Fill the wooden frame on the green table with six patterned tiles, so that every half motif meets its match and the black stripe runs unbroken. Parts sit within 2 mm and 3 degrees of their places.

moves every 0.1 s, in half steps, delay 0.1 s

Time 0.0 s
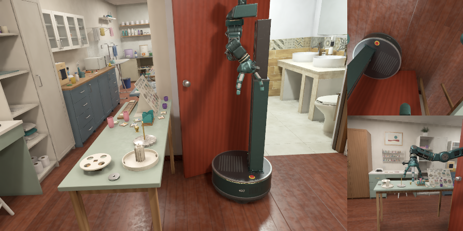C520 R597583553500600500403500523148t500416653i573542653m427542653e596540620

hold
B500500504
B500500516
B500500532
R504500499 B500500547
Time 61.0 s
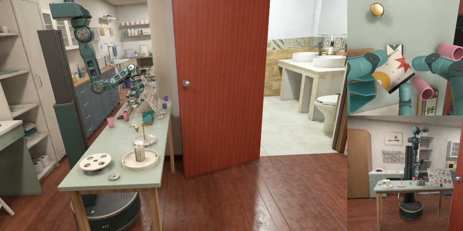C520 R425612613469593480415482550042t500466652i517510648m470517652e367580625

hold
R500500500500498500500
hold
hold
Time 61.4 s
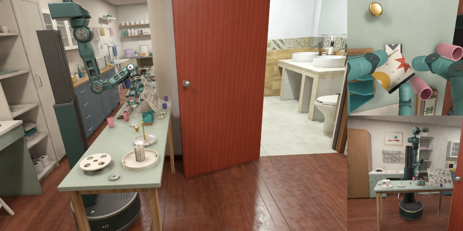C520 R424612614469593480415482549042t500466652i517510648m470517652e367580625

hold
hold
R487494522503500495500 B500500500
R476490547505502489500
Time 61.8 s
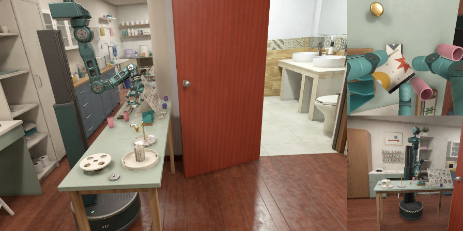C520 R424612614469593480415482549042t500466652i517510648m470517652e367580625

R465486571508504486500
R455482591513504482500
R449482606517504480500
R449484616522508479500
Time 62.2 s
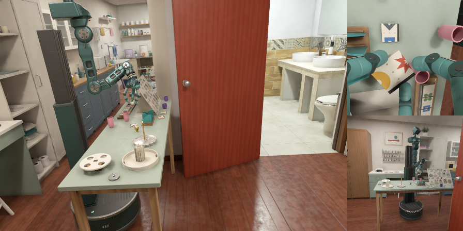C520 R418609628479597486414489550042t500466652i517510648m470517652e359580624

R454492620528512478500
R459504623532518479500
R464518624539530483500
R468532622544542490500
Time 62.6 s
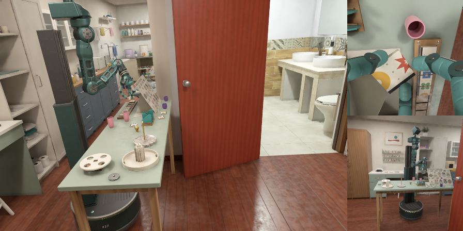C520 R408608654496600505417494555042t500466652i517510648m470517652e355580619

R471544614546554501500
R472554608548564512500
R477556601545572522500
R481554597540578531500
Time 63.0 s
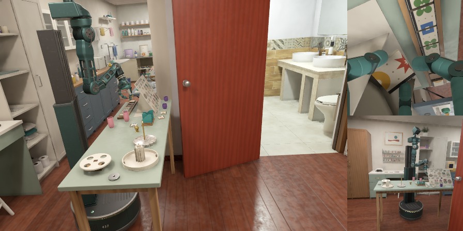C520 R402616680506593536442474577042t500466652i517510648m470517652e357580619

R482550590531582536500
R482546588524582539500
R483538583516582543500
R483530576508580547500
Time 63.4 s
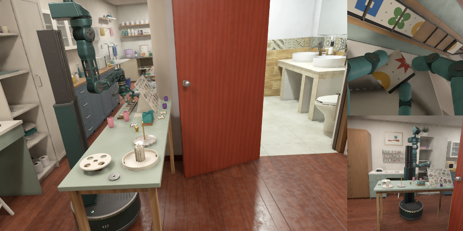C520 R398627700512584552502447585042t500466652i517510648m470517652e362580627

R485524573499578550500
R486520568492576553500
R487516560486568551500
R491518547485554546500
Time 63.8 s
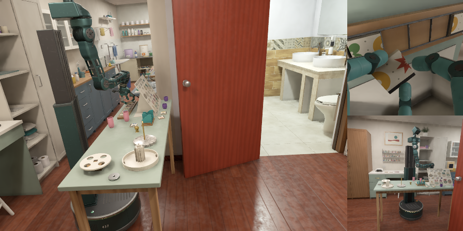C520 R394633715511588546565459564042t500466652i517510648m470517652e369578642

R495524531490536532500
R498528513496520517500
R498520503500508507500
hold
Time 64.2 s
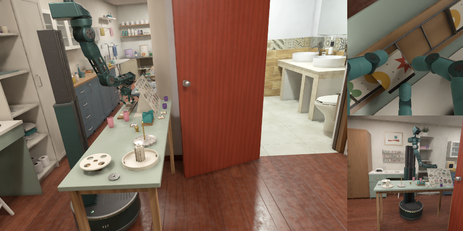C520 R392639722501593536588482544042t500466652i517510648m470517652e375574652

hold
hold
R502506501
R500512503
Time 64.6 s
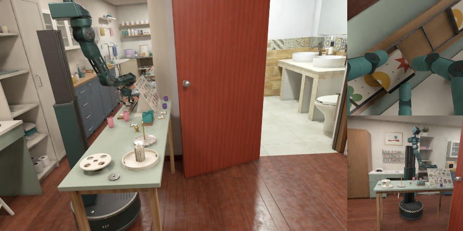C520 R392639722500593537588483543042t500466652i517510648m470517652e376574652

R499514502
R498514499t500507498m508494498
R500512500t500503499m503498499
R500508500t500499500m499500500
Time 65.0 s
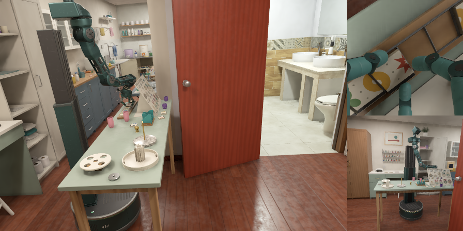C520 R392642723500593537588483543042t500466652i517510648m470517652e376574652

Ri501501500
Rt500498500i502501500m499501500
Rt500498500i503502500m498501500
Rt500494500i508505501m495503500
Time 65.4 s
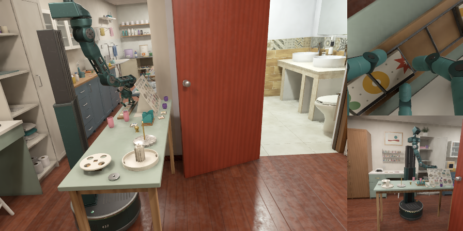C520 R392643723500593537588483544045t500464652i517510648m468518652e376574653

Rt500493500i515509503m494503500
Rt500496500i515509503m497502500
Ri512507503
hold
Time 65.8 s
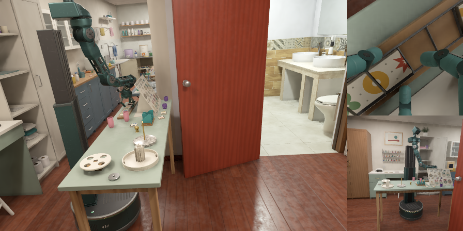C520 R392643723500593537588483544063t500457652i530517651m464521652e376574653

R501496498
R502478494501494496500
R502462487501484488500i501501500
R508466469504464473500
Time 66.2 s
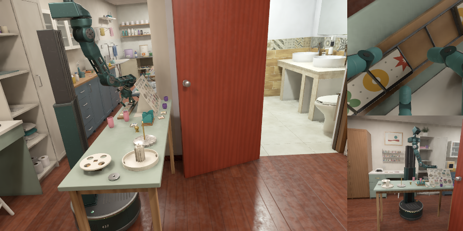C520 R392641722501593537587482545067t500458652i536521652m464521652e376574652

R513478450507444459500
R516486436509430450500
R518484427506422450500
R518480422498418454500
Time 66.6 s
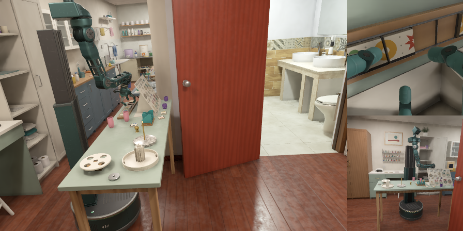C520 R395636713511589544557459571068t500458652i536521652m464521652e369578641

R521476419491416457500
R520468416482416460500
R520460413472416463500
R519448411466418468500
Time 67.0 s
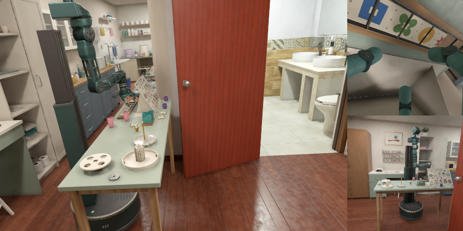C520 R399630695510588546490455589068t500458652i536521652m464521652e361580627

R518438410461422472500
R519430408459428478500
R520428406458436487500
R526434405461444499500
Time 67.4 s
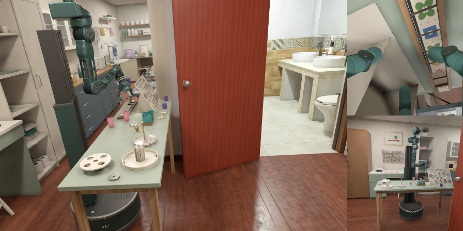C520 R403617675507596525434486574068t500458652i536521652m464521652e357580618

R531444404467452511500
R540460399477460518500
R553476398484464518500
R576502417491470509500
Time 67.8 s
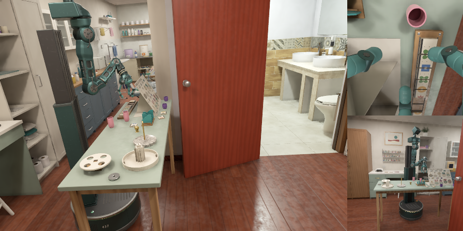C520 R409605653496600503412495547068t500458652i536521652m464521652e355580619

R601526441498476499500
R615540469503480495500
R620544490506484495500
R623546504509486494500
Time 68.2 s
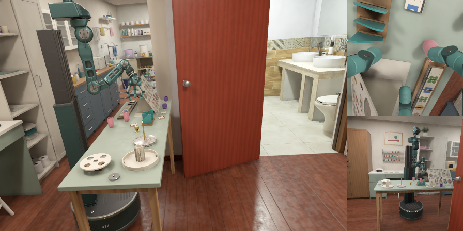C520 R428609639492600500405493530068t500458652i536521652m464521652e361580624

R622548508511488495500
R618554510514488498500
R612560511518490498500
R590566512523496499500
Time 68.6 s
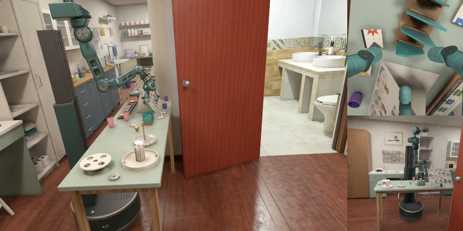C520 R453619640493600506402492519068t500458652i536521652m464521652e378578628

R564568511526502501500
R536562511523504502500
R516546509519506501500
R505526506
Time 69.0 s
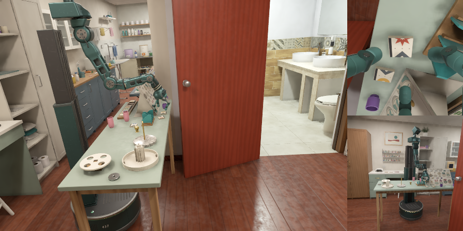C520 R468633642491597521402487517068t500458652i536521652m464521652e390575627

hold
hold
hold
hold
hold
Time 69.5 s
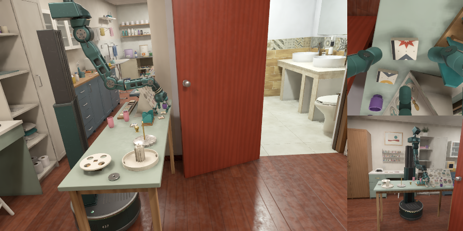C520 R468636643491596526403487518068t500458652i536521652m464521652e390575626

R497510515
R492522529
R490534535500502500500
R490542535502504501500
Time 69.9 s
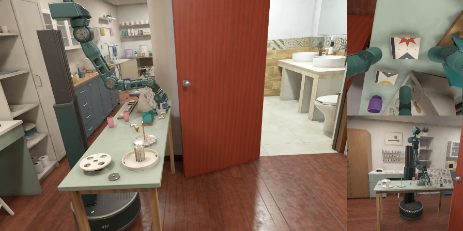C520 R467639647491596526403486518068t500458652i536521652m464521652e390575627

R494544523
R497538510500502500500t500502500i498499500m502499500
R499526502t500508500i493496500m507496500
R500516500t500512500i490494500m510494500
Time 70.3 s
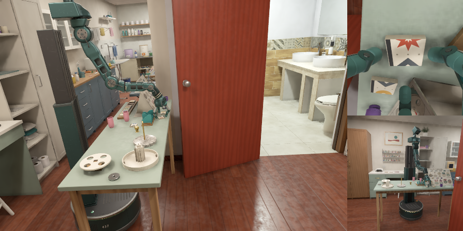C520 R466648651491596526403486520066t500459652i536521652m464521652e390575629

Rt500503499i496498499m504498499
Rt500505499i492495498m508496498
Rt500507497i489493496m509495496
R500504500t500508498
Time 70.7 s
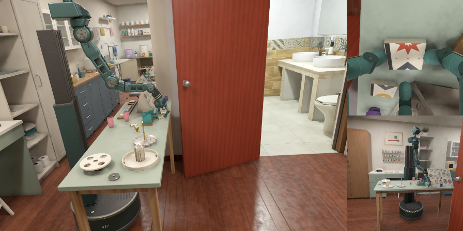C520 R466649651492596526403486520051t500465652i530518652m473516651e391574629

Rt500509498i489494497m507496498
hold
R497500500m501499500
R497490500
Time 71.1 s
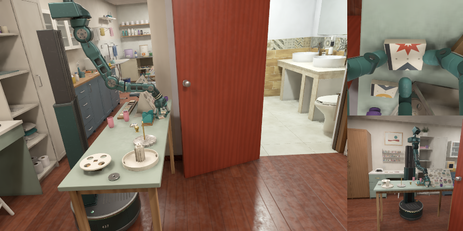C520 R466649651492596526403487520044t500465652i530517652m481511649e391574629

R501474498
R514442490494496498500
R519416479489492495500
R505396472486492495500
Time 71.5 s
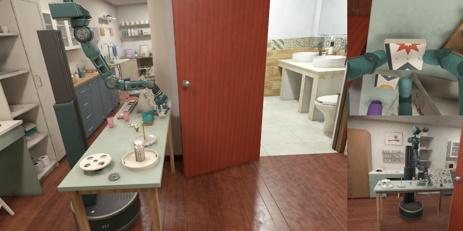C520 R468640649493597523402488519044t500466652i530517652m481511649e390575629

R478390465484494498500
R441402466483498500500
R412420469484500501500
R390440476487502505500
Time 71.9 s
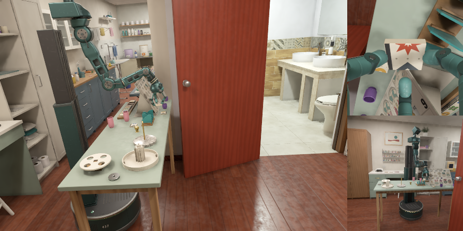C520 R460619642494599512402492517044t500466652i530517652m481511649e385576628

R381452484487504508500
R377462494488506506500
R374468504490506507500
R375474521491508509500
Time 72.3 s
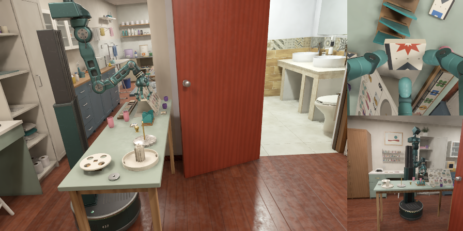C520 R435608639492600503403491521044t500466652i530517652m481511649e368580626

R379480539494510508500
R388492561497510508500
R400502579500510507500
R416512595504508501500
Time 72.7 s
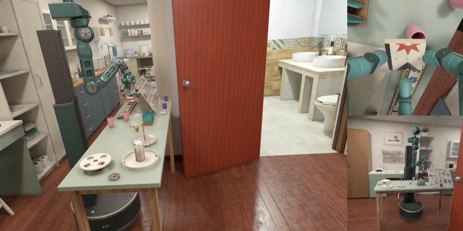C520 R410605649488599500405488528044t500466652i530517652m481511649e355580621

R430522605511508495500
R445534613512510494500
R455542618513510495500
R469544620513510495500
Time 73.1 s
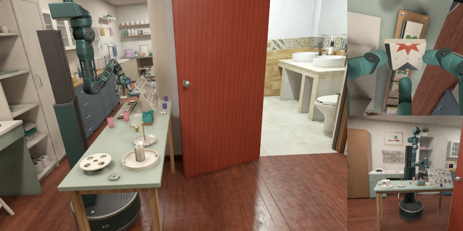C520 R396610671492599507406490534044t500466652i530517652m481511649e357580619

R479548623512510496500i490493497
R486550623512510496500i490493497
R492550622512512496500i490493497
R495552621511512498500i490492497
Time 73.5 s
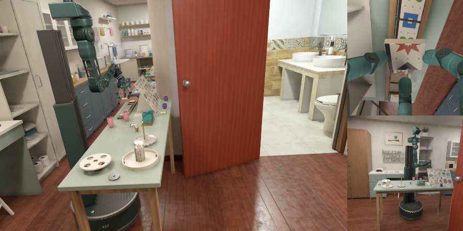C520 R392620697497599516409491540044t500466652i530517652m481511649e362580631

R496552623511512498500i490492497
R500554620511512498500i490492497
R501554616511512498500i490492497
R500550593510510500500i490492497
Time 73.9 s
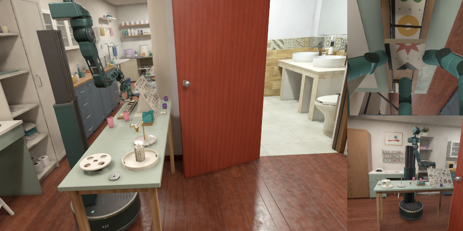C520 R392632723500597523413489547044t500466652i530517652m481511649e365576651

R501544564509506501500i490492497
R501534533506504499500i490492497
R501520508i490492497
R498510499i490492496
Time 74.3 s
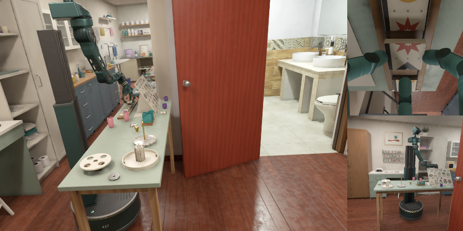C520 R392640735501596527415487551044t500466652i530517652m481511649e366570664

Ri490492496
Ri490492496
Ri490492497
Ri491492497
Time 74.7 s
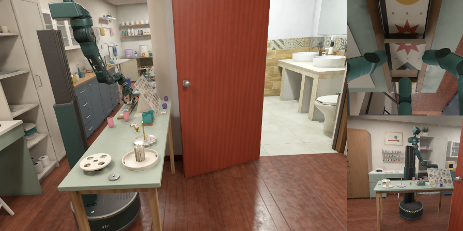C520 R392641735502596528415487551044t500465652i529517652m481511649e366570664

R502502501i491492497
R502504501499498502500i490492496
R502508501i490492496
R502512501t500507498i493494497
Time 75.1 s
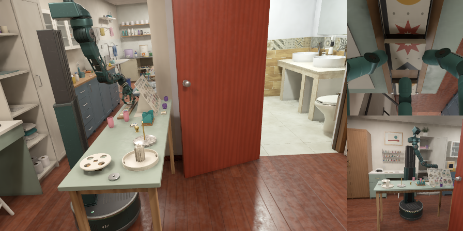C520 R392641735501596527414487550044t500465652i530517652m481511649e366570665

R500510500t500502499i498498499
R500506500t500499500i501500500
Ri501501500m499501500
Rt500498500i501501500m498501500
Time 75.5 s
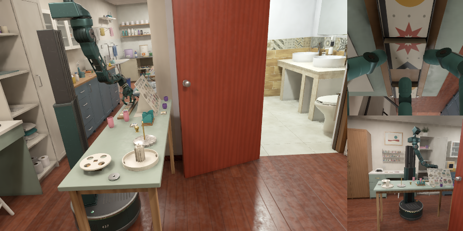C520 R392643735501596527414487550046t500464652i531518652m481511649e367569665

Rt500498500i502501500m497502500
Rt500494500i505503500m491505501
Ri505503500m487507503
Rm488507503
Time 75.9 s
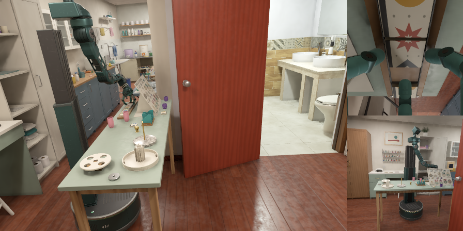C520 R392643735501596527414486550055t500460652i534520652m475514649e367569665

Rm491505502
Rm495503501
R500498500
R501478496
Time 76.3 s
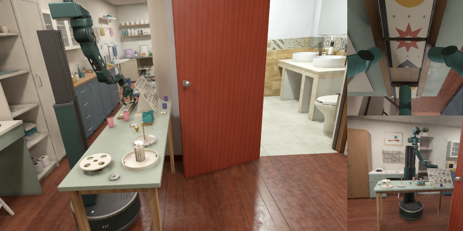C520 R392643735501596527414487550066t500458652i536521652m465520652e367569665

R501452488497496498500
R505430469488490496500
R507418446480482493500
R509410428480478491500
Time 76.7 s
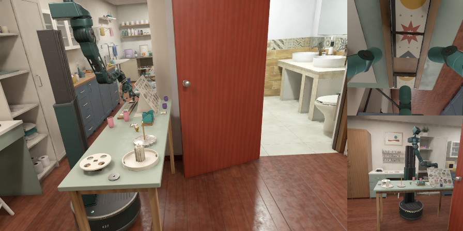C520 R393632731501598522412491546067t500458652i536521652m464521652e366571662

R510406417479476488500
R511404412482474484500
R509404411486474482500
R510406409491476479500
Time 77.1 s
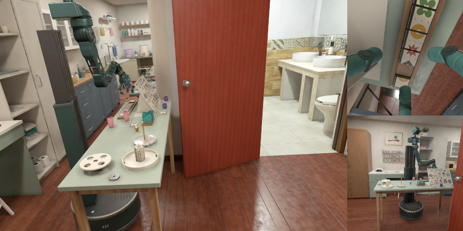C520 R395612713509599510405505529067t500458652i537521652m464521652e364576652

R513406409491478474500
R519408408490484473500
R523412409490490473500
R536418408487502474500
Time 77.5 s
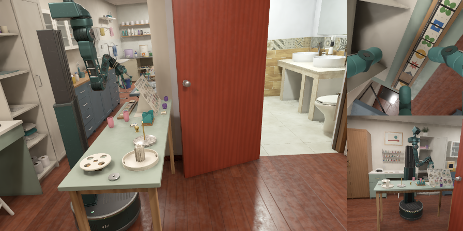C520 R399591693525597506404524515067t500458652i537521652m464521652e362579640

R549426407483512476500
R560436405478524479500
R567446403476534485500
R567458398477542494500
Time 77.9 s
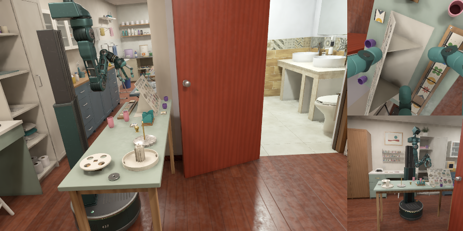C520 R410576672540591491411541522067t500458652i537521652m464521652e362579637

R568472394481546499500
R569492389489546505500
R570514391502540511500
R579542409518528516500
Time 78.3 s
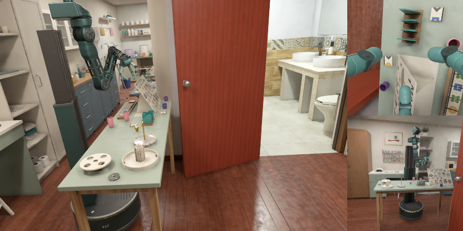C520 R424572649531590470421542545067t500458652i537521652m464521652e368578639

R590564432534516517500
R593580466542504517500
R590590498542494513500
R582598526541490512500
